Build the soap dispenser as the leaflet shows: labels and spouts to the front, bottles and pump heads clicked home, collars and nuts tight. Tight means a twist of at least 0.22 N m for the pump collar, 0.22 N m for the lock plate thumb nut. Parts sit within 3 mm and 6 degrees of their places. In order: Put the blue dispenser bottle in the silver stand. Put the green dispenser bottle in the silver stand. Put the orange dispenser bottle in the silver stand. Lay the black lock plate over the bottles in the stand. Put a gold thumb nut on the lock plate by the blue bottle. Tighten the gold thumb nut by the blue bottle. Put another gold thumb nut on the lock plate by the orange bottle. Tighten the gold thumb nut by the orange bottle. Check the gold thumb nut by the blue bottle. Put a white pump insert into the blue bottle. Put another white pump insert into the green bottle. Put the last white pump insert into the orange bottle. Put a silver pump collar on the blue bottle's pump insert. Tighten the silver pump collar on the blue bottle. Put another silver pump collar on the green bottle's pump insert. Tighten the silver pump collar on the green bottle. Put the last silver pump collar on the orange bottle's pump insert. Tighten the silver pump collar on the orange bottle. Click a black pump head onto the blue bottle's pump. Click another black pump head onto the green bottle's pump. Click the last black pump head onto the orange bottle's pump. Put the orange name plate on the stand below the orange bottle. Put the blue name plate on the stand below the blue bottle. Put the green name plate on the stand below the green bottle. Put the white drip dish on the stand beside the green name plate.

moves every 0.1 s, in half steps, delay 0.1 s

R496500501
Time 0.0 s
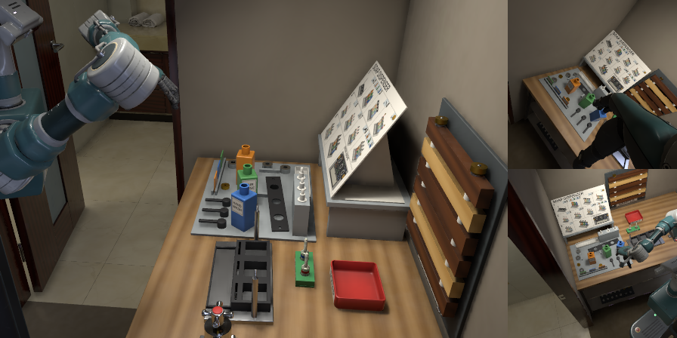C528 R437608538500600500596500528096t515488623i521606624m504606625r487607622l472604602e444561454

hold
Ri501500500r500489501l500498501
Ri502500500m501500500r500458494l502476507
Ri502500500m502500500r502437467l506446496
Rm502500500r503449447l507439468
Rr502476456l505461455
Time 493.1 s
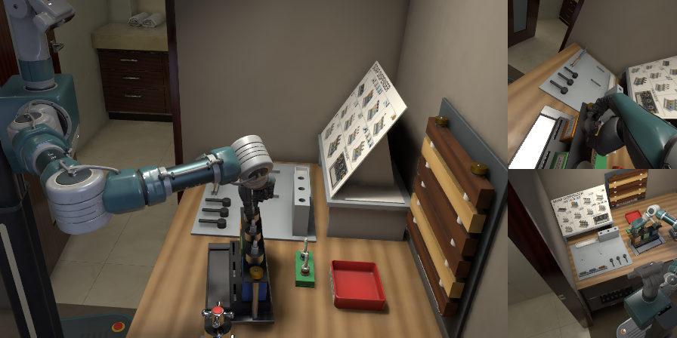C528 R502652480499600500517500598027t511530623i525570625m506574625r490540560l479540554e427609424

Rt509526490r500501497l500501498
R502502499t503522492i497488497m499482494l500501498
Rt501518493
hold
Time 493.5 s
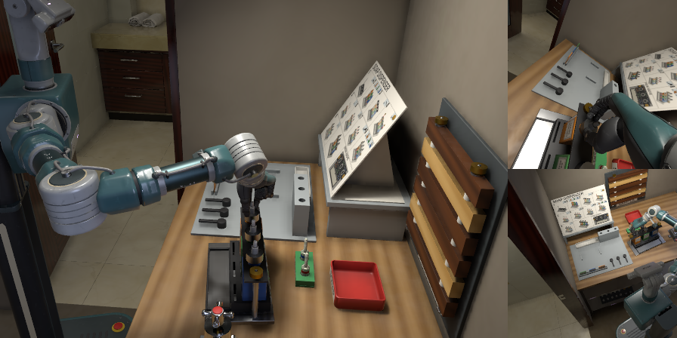C528 R502651480499600500524500597019t518536622i523567625m505572625r490541557l478541552e426609423

Rt500510497i499495499m500492498r500501500
Rt500501500i501500500m501500500r500500501
Rt500499500i501502500m500501500l500500501
Rt500498500i500502500m500502500
Rt500497500i500502500m500502500
Rt499496500i499502500m500503500r500500499
Rt498487502i500505500m500505500r500500502l500500502
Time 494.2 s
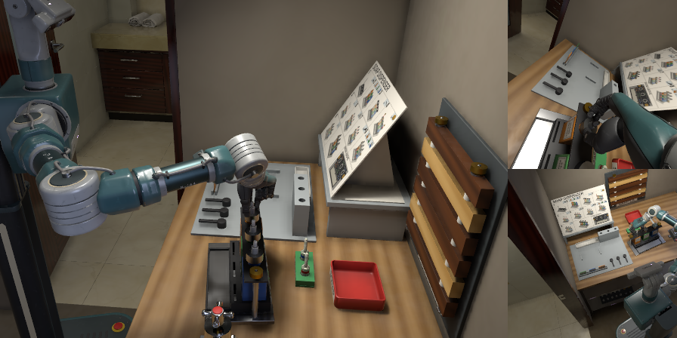C528 R503651480499600500524500597023t519535622i524571625m506574625r490541558l478541552e426609423

Rt496482502i499506500m501505500r500498503
Rt496483502i500505500m501502500r500499506l501497503
Rt498493501m500499500l501498503
Rt499500501i500499501m500497501r500501503l501499503
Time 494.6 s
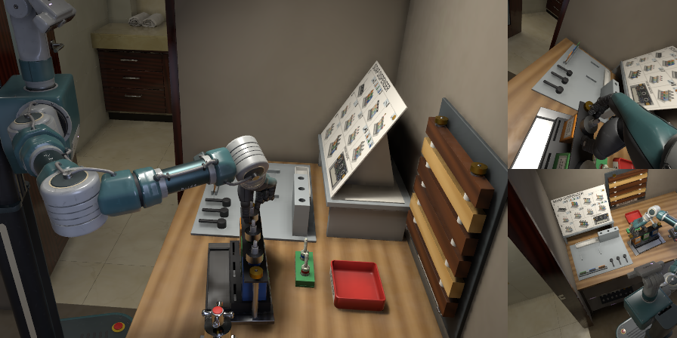C528 R503652480499600500524500597044t516519624i524577625m506579625r490540561l478540555e426609423

Ri500497500m500496500r500500502l500500502
Rt500502500i500497500r500500502l500500502
Rl500500502
Rm500499500
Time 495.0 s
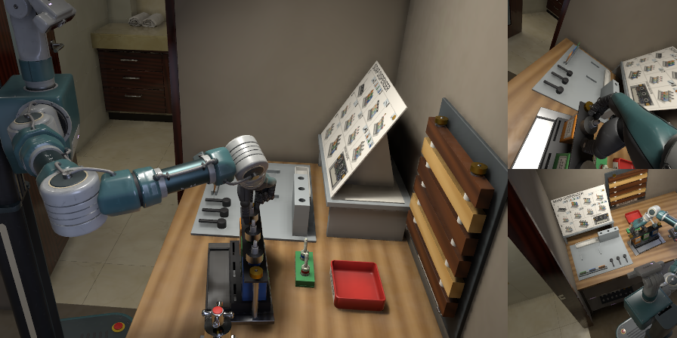C528 R503652480499600500524500597042t515519624i524575625m506576625r491540565l479539558e425609423

hold
R496498501500488500500r500500501
R498498501500462500500
R499500503500440500500t500504500i500496500
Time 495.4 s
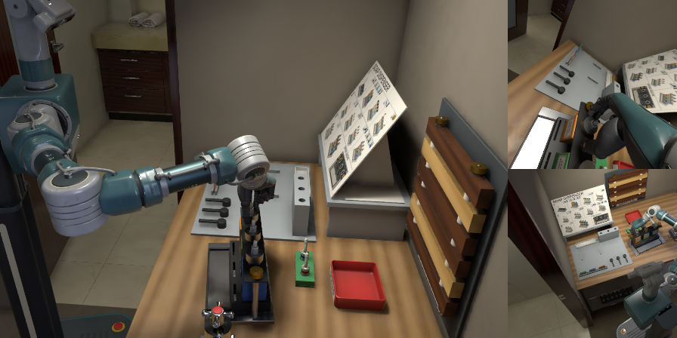C528 R502652479499600500517500599041t515519624i524575625m506575625r490540566l479539559e426609423

R499500503499434498500i500501500e552494540
R497500503499446498500t500504500i500501500
R496496501500472500500t500504500
Rt500504500
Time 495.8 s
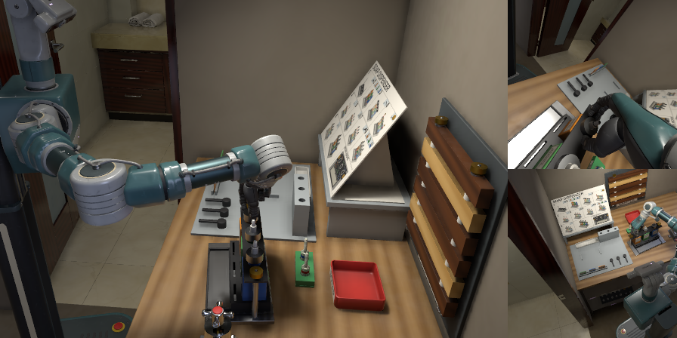C528 R503652480500600500475500597037t515523624i524575625m506575625r490540566l479539559e435608430

hold
Rt500501500i500499500m500498500
Rt501510497i499494499m500493498r500500498l500500499
R497500503498510501500t502520494i499488498m500488497r500500497l501500497
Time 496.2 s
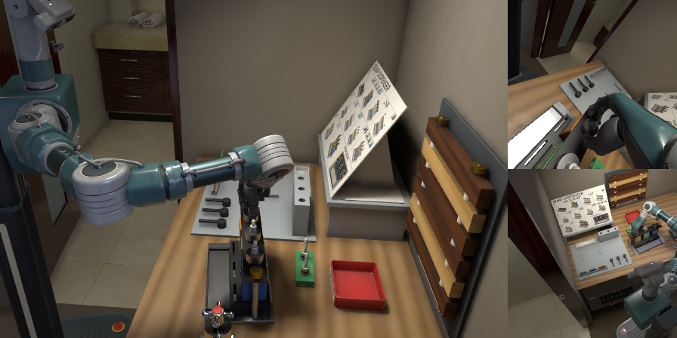C528 R503652480499600500474500597031t515527624i524574625m506573625r490540566l479539559e436608431

R496500501498532501500t503528489i499485497m499485495
R496498501499550498500t502526490r500500497l501501497
R497498499499556498500t504526490m499483494r500500497l501500497
R498500501500546500500l500500498
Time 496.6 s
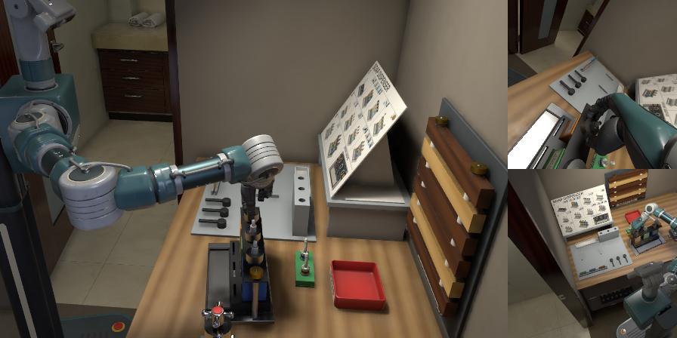C528 R502652480499600499500501600026t511531623i524569624m506574625r491540562l479539556e432608427

R500500500502524499500t509525491m499481494r500500497l500500498
R502500499l500501498
Rt511526490r499500497
hold
Rt506515496i498494499m499489497r500500499
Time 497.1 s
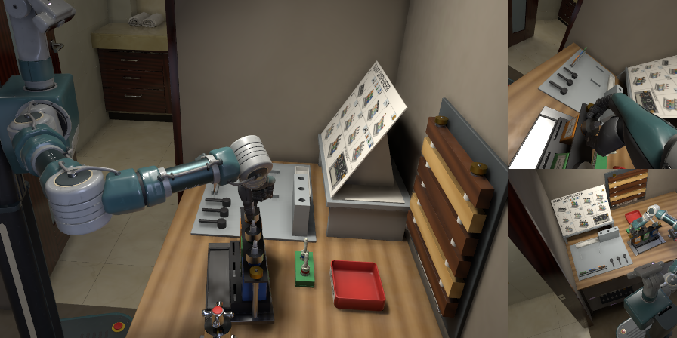C528 R502652480499600500514500599026t511531623i525568624m507574625r490540558l479540553e427609424

R502500499t500501500i500499500m500499500r501500501l500500501
R503500501497504499500t499499500i500501500m500501500
R505500502t500499500i500501500m500501500r500500501
R506500504t500498500i499502500m500501500
R504500505t500498500i499502500m500502500
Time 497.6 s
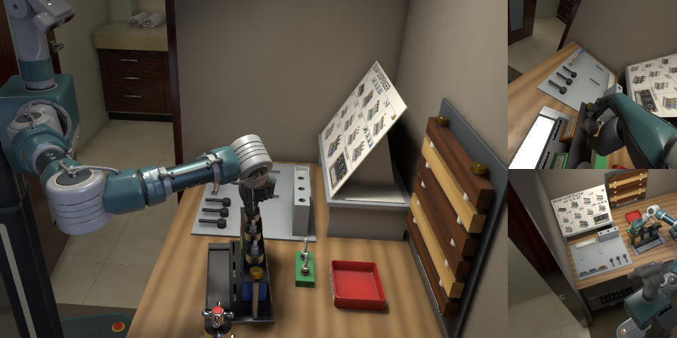C528 R503652480499600499516501599031t510528623i525571625m507577626r491540559l479540553e428609424

R502500506497508499500t502490501i499505500m500504500r500500502l500500502
R500502504499528498500t504488501i499506500m499502500
R497502503500546500500t505491501m499499500
R494500500500552500500t503497500i499500500m499496499r500500502l500500502e469496480
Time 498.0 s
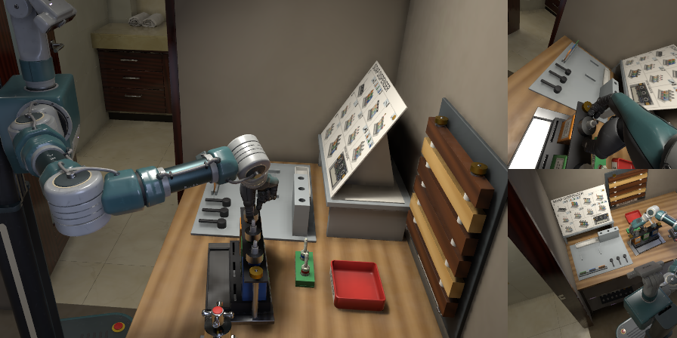C528 R504653481499600499534501594046t513517624i524577625m507579626r491540561l479540555e425609422

R496498501500540500500i500499500
R497498503502520499500i500498500m500498500r499500502
Rr499500502l500500502
hold
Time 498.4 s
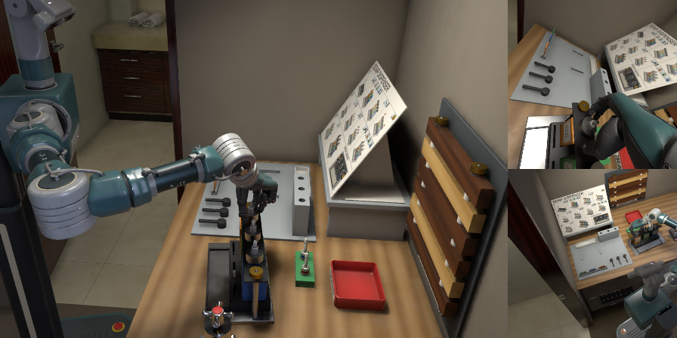C528 R504653481499600500551501586044t514517624i524576625m506576625r490540563l478540557e421608420

Rr500500502
R497498503t500504500i500496500m500495500r500501502l501499502
R494498507498500501500t500510500i500490500
Rm500494499
R495498504t500504500i500496500m500494500
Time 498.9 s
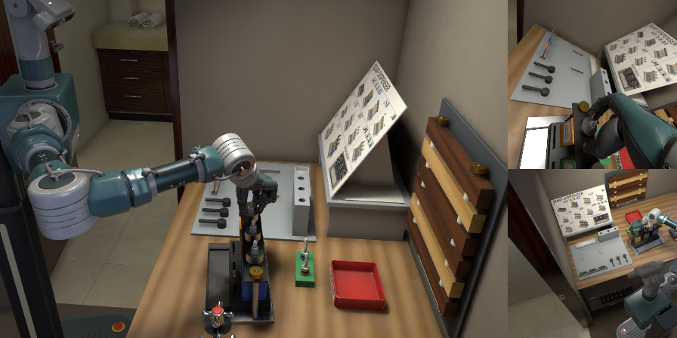C528 R503653481499600499551501586033t515523624i524570625m506571625r490540566l479539560e422608420

Rt501502499m500498499
Rt502515496i499493498m500494498r500500498l500500498
Rt503523493i499490497m500492496r500500497l500500497
Rt502521494i499490497l501500497
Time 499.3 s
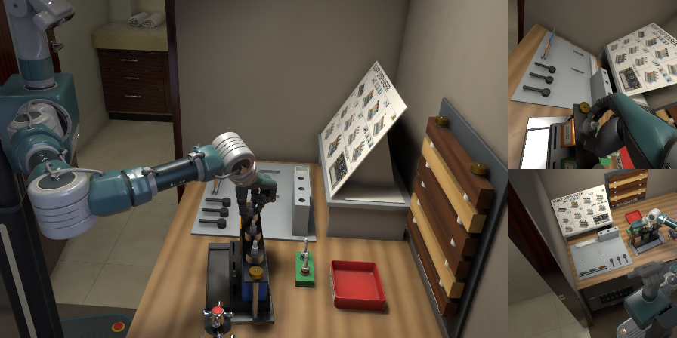C528 R503653481499600499551501586030t515524624i524569625m506569625r490540566l479539559e422608420

Rt502520494i498489497m499490497r500500497l501500497
Rr500500497
R496498501499512498500l500500498
R496498501499538498500m500491497r500500497l500500498
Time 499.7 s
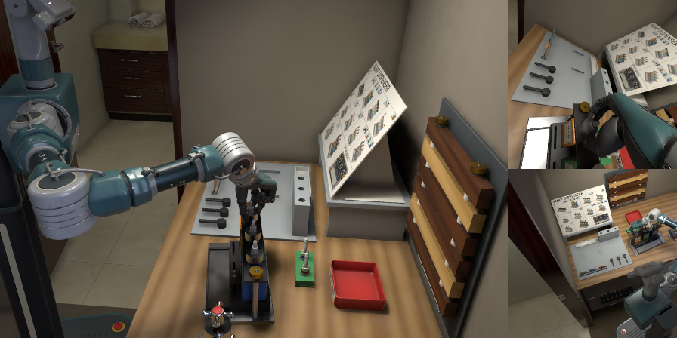C528 R503653481499600499552502585028t515526624i523568625m506568625r490540561l479539555e421608420

R497498503500546500500t503522494i499488497m500490497l500500498
R499498503502528499500t506525493i499487497m500488496r500501497l500501498
Rt509527491i498486496m500486494l500501498
Rt510529490i497486496m500485494r500501498
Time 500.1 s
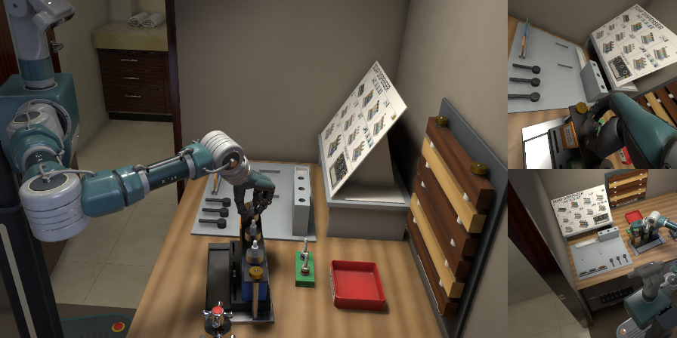C528 R503653481499600499570501571027t510526623i525567625m506569625r490541558l479540553e419609419

Rt511529490r500501498l500501499
R496498501498510501500l500501499
R496498501497528499500
R498498501499534498500t512527491i497487496m499486495r499502499l500501499
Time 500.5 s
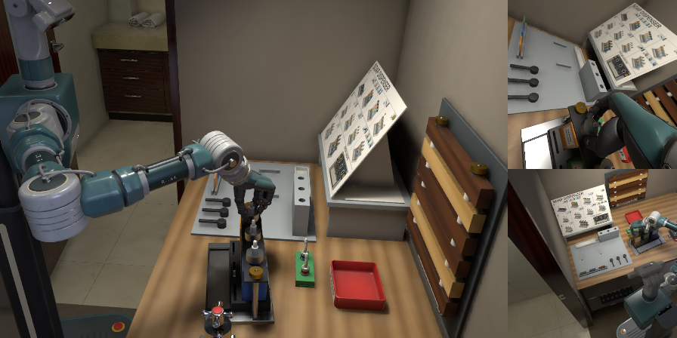C528 R503653481499600499572501569027t510526624i525567625m507569625r490541556l478541551e419608419

R498498501t514525492i497488497m498487495
Rt515523493i497489497m499488496
R498498501500502500500t515522494m499489496
Rt515520494i498489497m499490496
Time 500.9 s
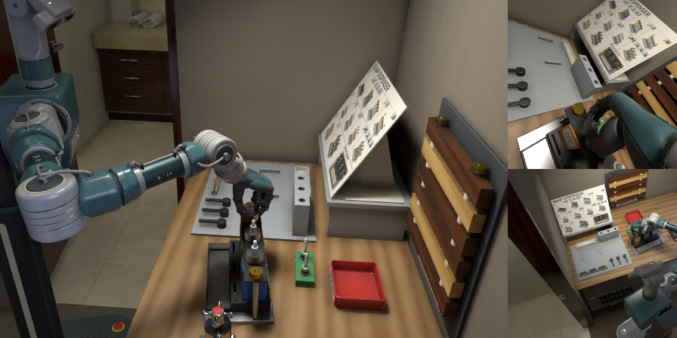C528 R503653481500600499581501558027t509526624i524567625m507569625r490543556l478542551e418609418

R497498503500512500500t515519495i498490497m499491497
R497498503500530500500
R495498504500534500500t514523493i497487496m500492497
R494498507499520498500t514524492i497486495
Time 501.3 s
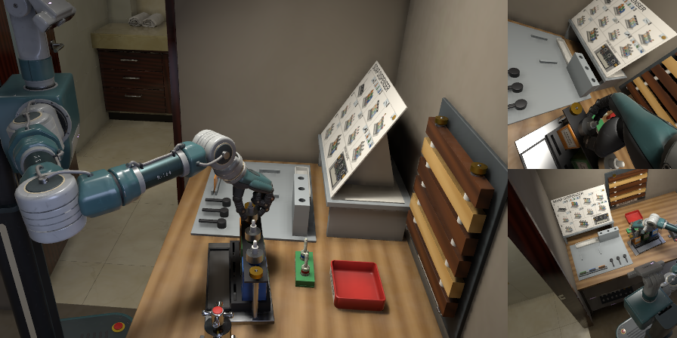C528 R503653481499600499588501547026t511526624i525569625m506566624r490543556l478542551e417608418

Rt515524492i497485495m500492497
R496498506t516525492
Rt516527490i496483495m500491496
R496498506501512502500m500490496
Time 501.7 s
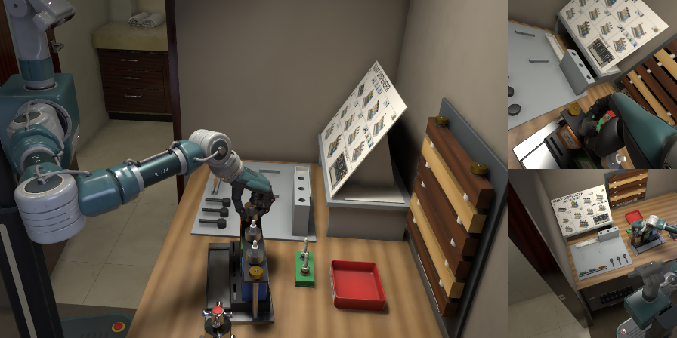C528 R503653481500600499590500543026t511527624i525568625m506566624r490543556l478542551e417608418

R496498506501530502500t517527490e503490503
R496498506500534500500m499491497
R496498506499522498500t518526491
Rt517524492i498484496m499493498
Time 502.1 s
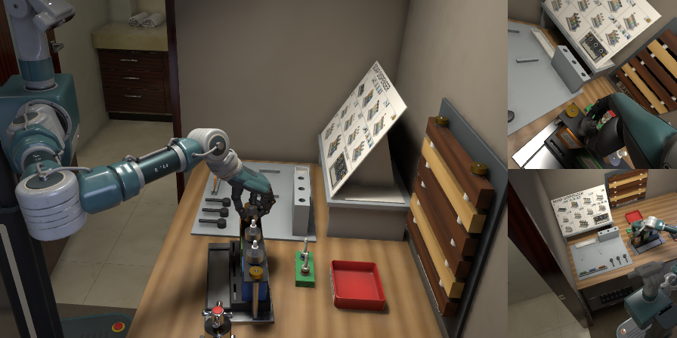C528 R503653480500600499596501529025t511527623i523569625m506565624r490543556l478542551e418607418

Rt516522493i498485496m500496499
Rt515519494i498487496m501498499
Rt509511497i498492498m500499499
Rt501501500i500499500m500499500
Rt500499500i500501500m499500500
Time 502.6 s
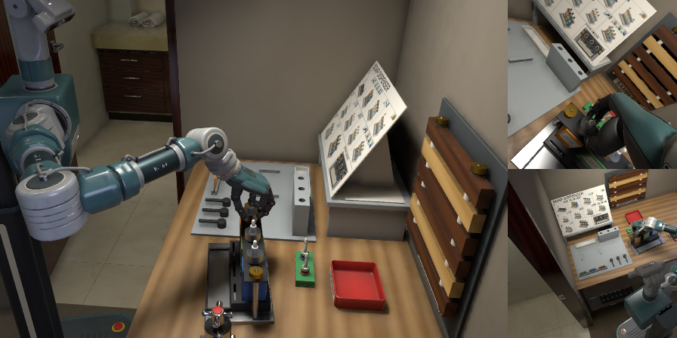C528 R503653480500600498597500526024t511528623i524570625m505564624r490543556l478542551e418607418

Rt501499500i500501500m500501500
Rt502498500i500502500m500502500
Rt503498500i500503500m500502500
Rt504493500i500507500m501507500r500499502l500499501
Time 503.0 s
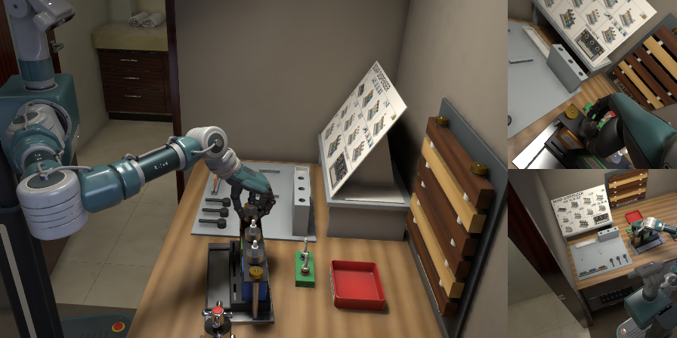C528 R503652481500600499597500526030t509524623i524571626m504567624r490543556l478542551e418607419

Rt505493501i500504500m502509501r500498506l501498505
Rt505494501m502508501r500499504l501498504
Rt502499501m501503501r501497504l501498504
Rr501498504l500499504
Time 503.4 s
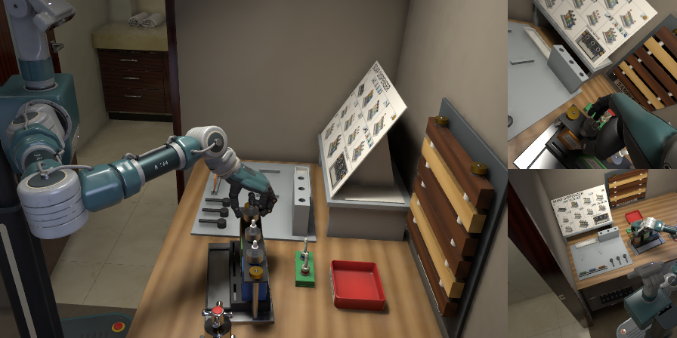C528 R503653482500600499597500526044t514517624i524576626m506576625r490541560l478540554e418607419

hold
Rr500500502l500501503
Rr499501503l501500502
R497498503
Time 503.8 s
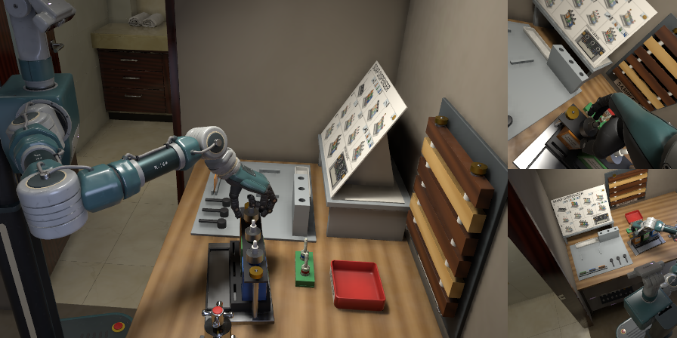C528 R503653481500600499597500526044t515517625i524576626m506576626r491540564l478539559e418607419

hold
R497490503t500503500i500498500m500498500
R496472501t501512498i499494499m500494498r500500498l500500499
R497454503t500504499i500498499m500498499r501500500l500500499
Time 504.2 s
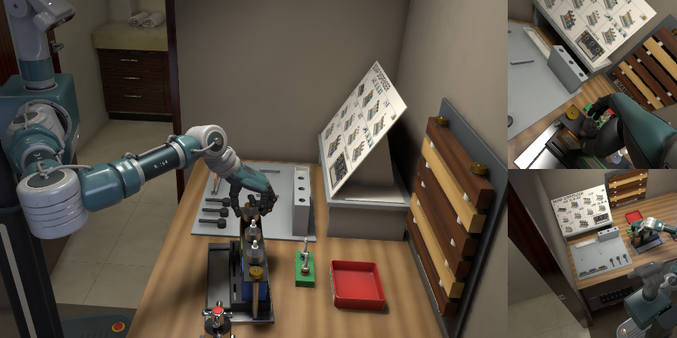C528 R503650481500600499597500526038t515521624i524574625m506574625r490540566l479539560e418607419

R497438508500498500500t500499500i500499500r501500500l500501500
R494440517500492500500m500501501r500500501l500500501
R489462532500486500500
R484492553500478500500
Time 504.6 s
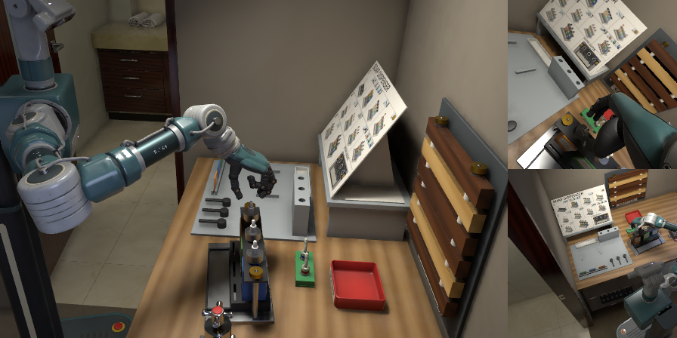C528 R502639485500600499595500531038t515521624i524573625m506573625r490540566l479539560e420604420

R476516578498466501500
R470536597498458501500e531494520
R468548602500456500500
R468554602500458500500
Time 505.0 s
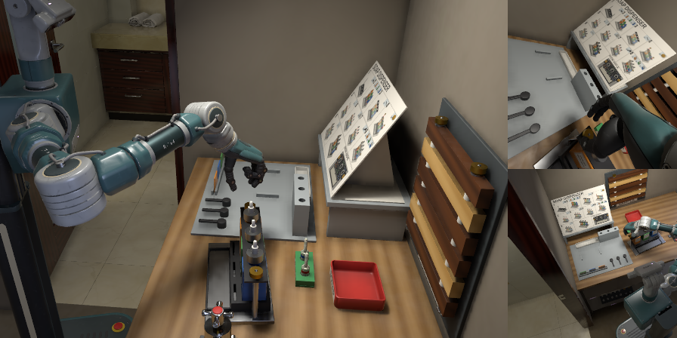C528 R498645501500600498585501553038t515520624i524573625m506573625r490540566l479539560e425603423

R468560597501458502500
R470564597503458501500
R472568594502460499500
R473568592500460500500e550516547
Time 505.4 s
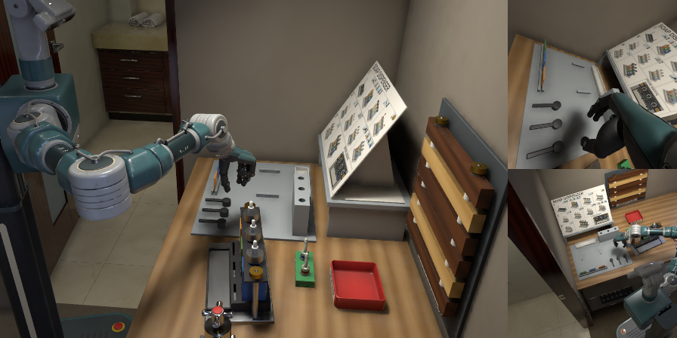C528 R491660525500600499561501579038t515520624i524573625m506573625r490540566l479539560e438607433

R473568587500462500500
R477560575502468499500
R480546555502476499500
R487526533500486500500
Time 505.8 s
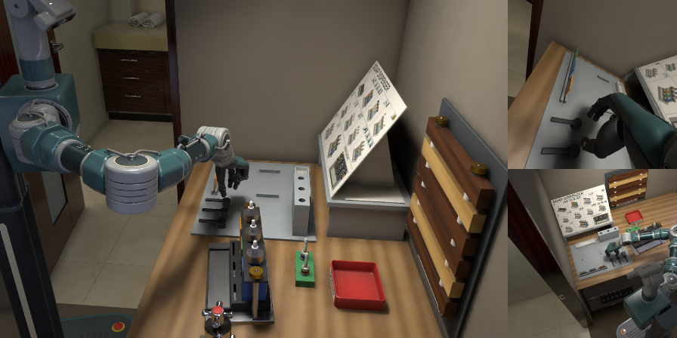C528 R486673540500600499540501592038t515520624i524573625m506573625r490540566l479539560e447611443

R492510514
R497502503
hold
hold
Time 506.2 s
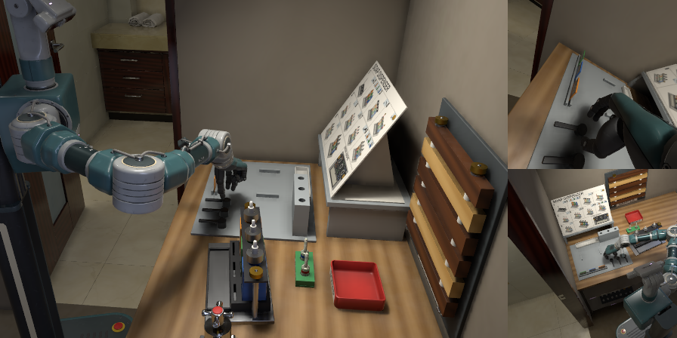C528 R485675542499600499538502593038t515520624i524573625m506573625r490540566l479539560e448612444

hold
R497516503502500499500
R495532504t500503500i500497500m500497500
R496538501t500509500i500491500m500492500
R496532501t500507500i500493500m500494500
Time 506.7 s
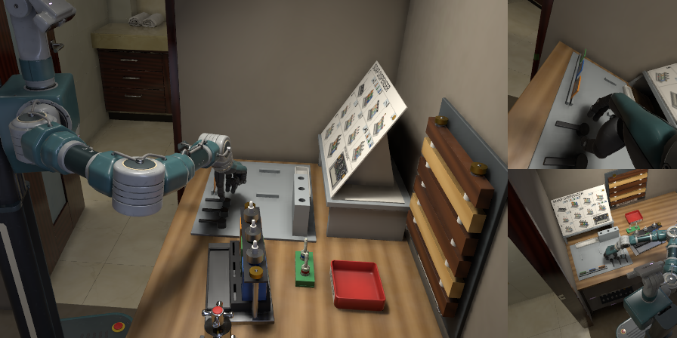C528 R485679542499600499538501593035t515522624i524571625m506571625r490540566l479539560e448615444

R496520501t500506499i500497499m500497499r500500499l500500499
Rt500501500i500498500m500498500r500501500
Rt500503500i500496500m500496500r500501500
Ri500496500r500500501l501500500
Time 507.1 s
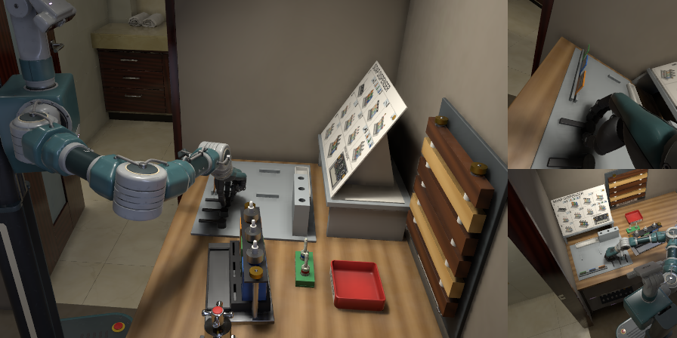C528 R485683542499600500538501593023t515528624i524565625m506566625r490540566l478539559e448616444

Rt499500500i500498500m500498500
Rt500508498i499497499m500498499r500500499
Rt501516495i499494498m500494497r500500497l500500497
Rt502520493i499492497m500492496
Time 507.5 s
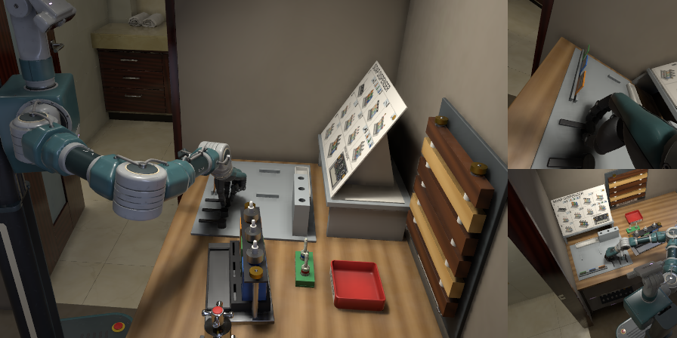C528 R485683542500600500538501593020t515528624i524563625m506564625r490540566l479539559e448616444

Ri499492497r500500497l501500497
R499492503t502518494i498490497m499490496r500500497l501501498
R499484503r500500497l501501498
R499480503r500500497l500500498
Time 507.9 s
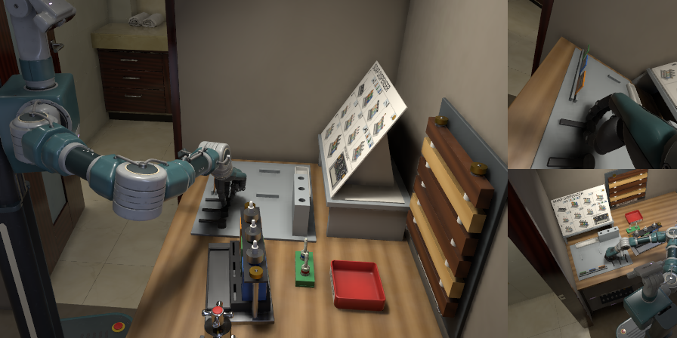C528 R485682542499600499538501593017t515531624i524563625m507564625r490540562l479539556e448616444

R498478501r500500497l500500498e499484498
R498468494
R500454483500498500500r500501497l500501498
R505438457
